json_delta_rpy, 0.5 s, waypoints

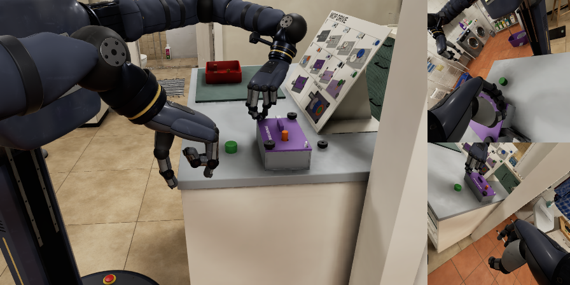R 451 -107 1006, 0 0 -100, 69 72 0, 27, tips 15 17 124, 15 75 125, 6 43 74, -10 41 66, -21 39 59. L 462 295 952, 0 0 -100, 38 93 0, 18, tips 15 -29 124, 24 -61 125, 6 -63 125, -10 -43 56, -22 -42 51. Base. Camera 656 -509 1286, -34 83 -45, 93 36 -4

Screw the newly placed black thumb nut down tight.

{"right": {"position": {"x": 0.1, "y": 0.0, "z": -0.2}, "thumb": {"thumb_x": -0.1, "thumb_y": 0.1, "thumb_z": 0.0}, "index": {"index_x": 0.0, "index_y": -0.2, "index_z": 0.0}, "middle": {"middle_x": 0.0, "middle_y": 0.3, "middle_z": -0.2}, "little": {"little_x": 0.4, "little_y": -0.8, "little_z": -0.5}}, "left": {"position": {"x": -0.8, "y": 0.1, "z": -0.2}, "rotation": {"roll": 0.0, "pitch": 0.4, "yaw": 49.8}, "grip": 0.33, "thumb": {"thumb_x": -0.1, "thumb_y": 6.0, "thumb_z": 0.0}, "index": {"index_x": 0.1, "index_y": -9.5, "index_z": 0.1}, "middle": {"middle_x": 0.1, "middle_y": -7.3, "middle_z": -0.1}, "ring": {"ring_x": 0.0, "ring_y": 1.0, "ring_z": 4.0}, "little": {"little_x": 0.0, "little_y": 1.0, "little_z": 2.5}}, "base": {"forward": 0.0, "left": -0.1, "turn_left": 0.0}}
